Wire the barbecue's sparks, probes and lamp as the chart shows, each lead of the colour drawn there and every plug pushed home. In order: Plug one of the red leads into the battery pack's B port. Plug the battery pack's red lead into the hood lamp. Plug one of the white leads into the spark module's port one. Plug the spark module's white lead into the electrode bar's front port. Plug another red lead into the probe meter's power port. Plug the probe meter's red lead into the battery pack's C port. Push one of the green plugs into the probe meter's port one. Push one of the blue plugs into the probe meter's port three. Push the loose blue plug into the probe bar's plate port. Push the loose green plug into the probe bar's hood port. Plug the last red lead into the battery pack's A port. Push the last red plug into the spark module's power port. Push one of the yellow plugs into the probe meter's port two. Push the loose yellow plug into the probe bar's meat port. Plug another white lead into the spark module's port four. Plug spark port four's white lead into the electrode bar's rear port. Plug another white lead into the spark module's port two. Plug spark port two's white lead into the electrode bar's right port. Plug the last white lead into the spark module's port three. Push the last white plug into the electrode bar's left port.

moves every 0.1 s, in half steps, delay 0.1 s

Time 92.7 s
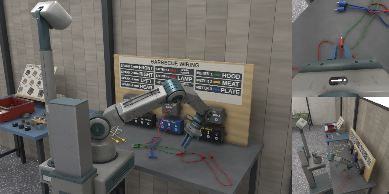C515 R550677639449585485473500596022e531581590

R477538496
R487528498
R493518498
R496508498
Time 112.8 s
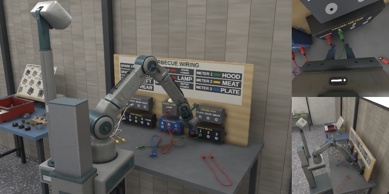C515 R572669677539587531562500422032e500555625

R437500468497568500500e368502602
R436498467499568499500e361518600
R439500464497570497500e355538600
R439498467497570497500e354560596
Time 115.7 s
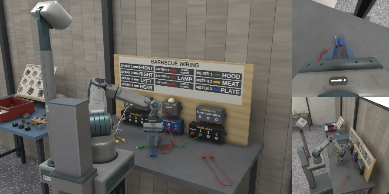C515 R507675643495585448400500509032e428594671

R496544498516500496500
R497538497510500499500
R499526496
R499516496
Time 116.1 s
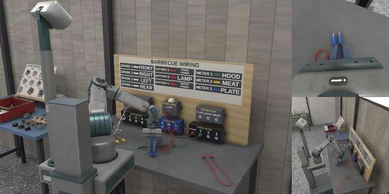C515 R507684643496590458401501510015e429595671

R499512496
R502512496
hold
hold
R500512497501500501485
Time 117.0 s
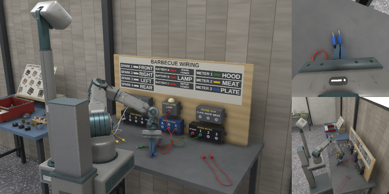C515 R506685643496591458401501510002e429595671

hold
hold
R487502504
R473500512501498501500
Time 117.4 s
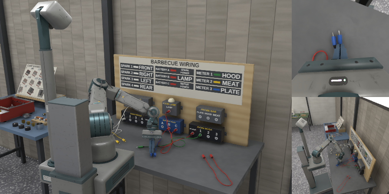C515 R506685643496591458401501510002e429595671

R470504517
R475506518
R484508512
R490508510
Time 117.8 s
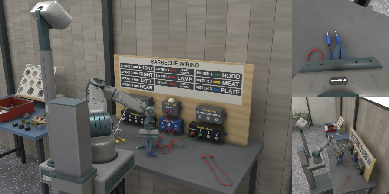C515 R502685645496590458400500510002e425594670

R493508507
hold
hold
hold
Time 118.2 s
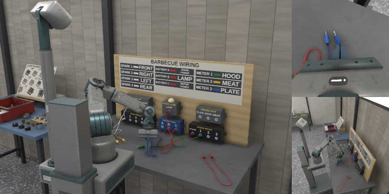C515 R501685646497590457400501509002e424595670

hold
hold
hold
R500500500500500500500
hold
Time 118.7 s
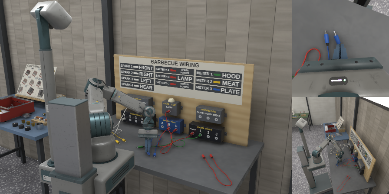C515 R501685646497590457400501509002e424595670

hold
hold
R500500500500500500500
hold
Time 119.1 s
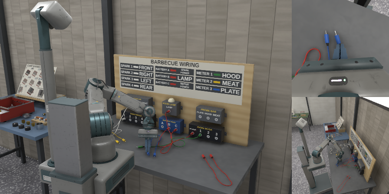C515 R501685646497590457400501509002e423595670

hold
hold
R500500500
hold
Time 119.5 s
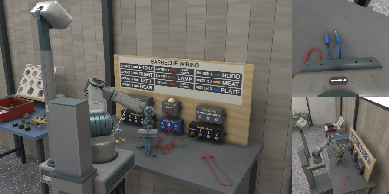C515 R501685646497590457400501509002e423595670

hold
hold
R500502500500500500530
hold
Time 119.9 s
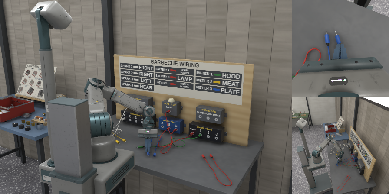C515 R501685646497590457400501509002e423595670

hold
hold
R500498500
R497488506498502504500
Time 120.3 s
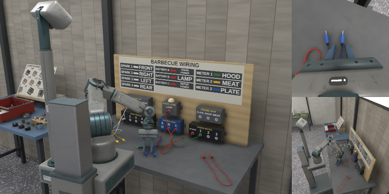C515 R501685646497590457400501509032e423595670

R494474511494504505500
R497464514490504504500
R498460510486504502500
R500466506489504502500
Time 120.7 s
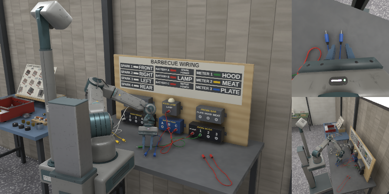C515 R500680648494588453401499511032e424593669

R500478503493502501500
R500486503
R499492501497500500500
hold
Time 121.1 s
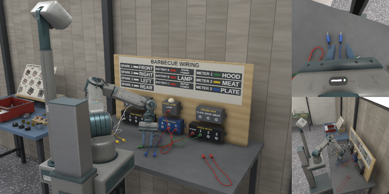C515 R500675649492585448401499513032e424593669

hold
hold
R498510486500506500500
R494520470500512500500
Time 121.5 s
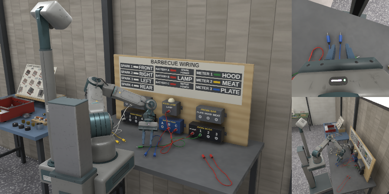C515 R500674649492585448401499514032e423593669

R491532459500514500500
R491538459500514500500e508526509
R493536469e507526507
R496528481500504500500
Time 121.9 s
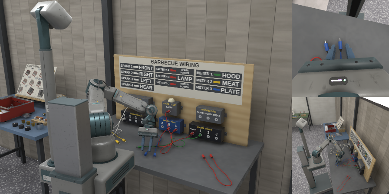C515 R498682640487585448403499523032e425596670

R497518491
R499510496
hold
R500502500
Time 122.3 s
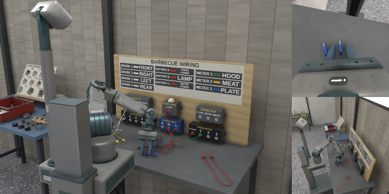C515 R498685639486585449403499524032e426598671

hold
hold
R500500500500500500468
hold
hold
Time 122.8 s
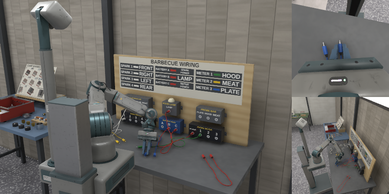C515 R498685639486585449403499524013e426599671

hold
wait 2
R501480504
R505456509500496500500
R518426513500486500500
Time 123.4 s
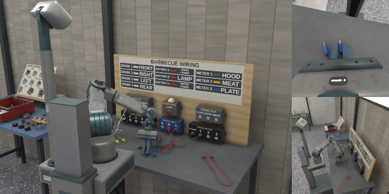C515 R498682639487585449403499524012e426598671

R531406515500472500500
R545398513500454500500e477446478
R556400507500438500500
R563402506500430500500
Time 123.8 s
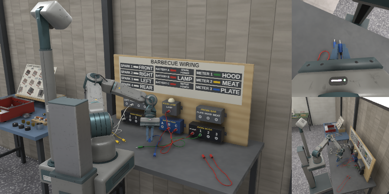C515 R505663642500585447400499498012e423587667

R566404506499430499500
R572414507500430497500
R578428507501430499500
R587444508500430500500
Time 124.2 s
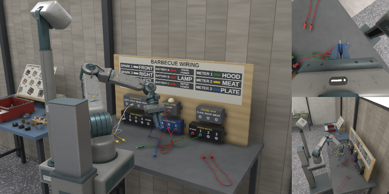C515 R520643643527585454414500449012e420572660

R597460510501430499500
R606478513501430499500
R611492513501430499500
R614502514501430499500
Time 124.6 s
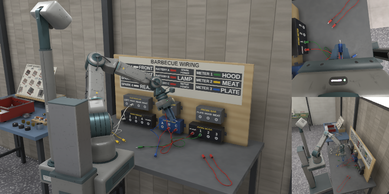C515 R541636645545585473450499413012e431556651

R611508513503430500500
R599516512503434500500e625448426
R586524510504438499500e617466429
R570536511504444499500e614478431
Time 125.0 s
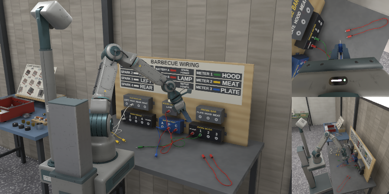C515 R563639647552585498497499400012e456543638

R556544510503450500500e610488430
R549548509503452500500e608498428
R544552506503454500500e609508423
R539560504503454500500e610518421
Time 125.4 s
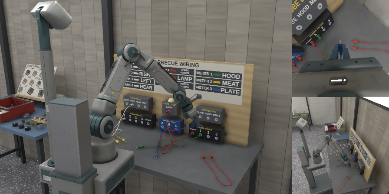C515 R576648649550585517534499406012e479541624

R538564505501454501500e607530427
R542572507501450501500e611548426
R549584511504442502500
R557586520504442502500
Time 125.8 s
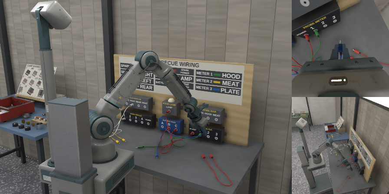C515 R585663650541585533565499424012e501547610

R561572539504454502500
R552552553503472500500
R537532551503488500500
R524516538
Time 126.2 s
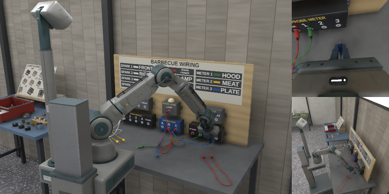C515 R597676658529585544584499446012e519565605

R515506527
R508504517
R505502509
R504502504
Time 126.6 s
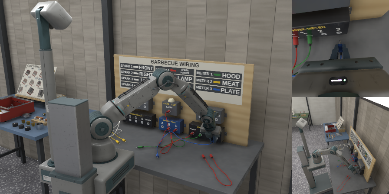C515 R600677663529585545584500446012e521570610

hold
hold
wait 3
R503498506499498501500
R507498513496496501500
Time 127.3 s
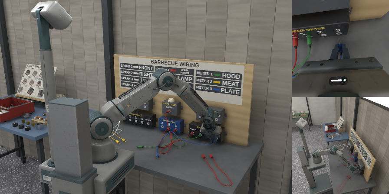C515 R600678663529585545584500446012e521571610

R509500519
R509500519
R511500517
R511500517
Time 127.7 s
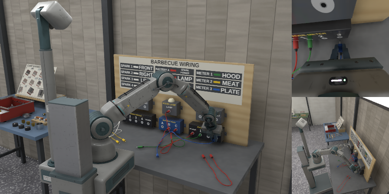C515 R602677666527586544585500448012e521573614

R512500519
R514498520
R513500523
R512500522501500499500
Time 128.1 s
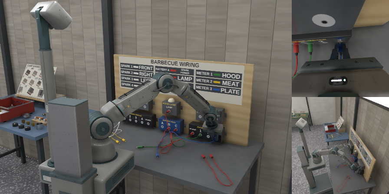C515 R604677670527586544585500448012e521576617

R511500520
hold
R503500506
R500500503
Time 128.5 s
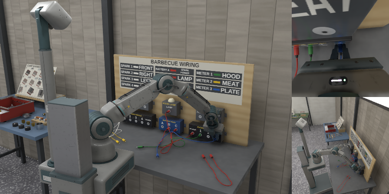C515 R605677671526586543585500448012e521578619

R499500501
R499500501
hold
hold
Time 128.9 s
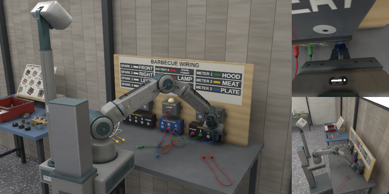C515 R605677671527586544585499448012e521577618

R499500501501500501520
R500500500
hold
hold
R496492496
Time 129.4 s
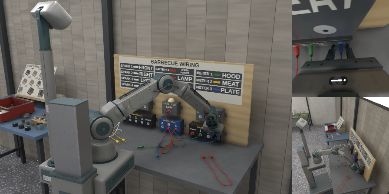C515 R604677671527586544585500448032e521577618

R491474487
R472460476500512500500
R447460470500534500500
R426470471499552501500
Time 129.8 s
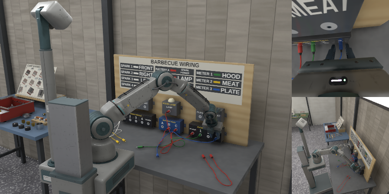C515 R602673668528586543583500445032e519571616

R417486473497564503500
R417498473497568503500
R419500475496568501500
R419498475497570503500
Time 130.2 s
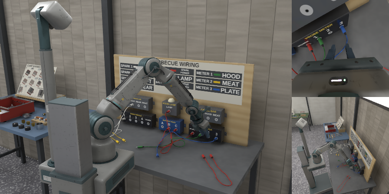C515 R586669662543586527553501415032e502556624

R417498476497570503500e365516622
R419498475499572501500e361534614
R419498472497572500500e355558611
R419496475496572501500e357578602
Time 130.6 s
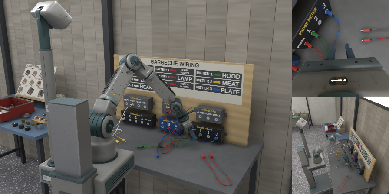C515 R569668657549587503505501400032e475557646

R419494478499572501500e369588585
R419494478499574501500e385588564
R417496476499572501500e404580546
R417496476497572500500e424570533
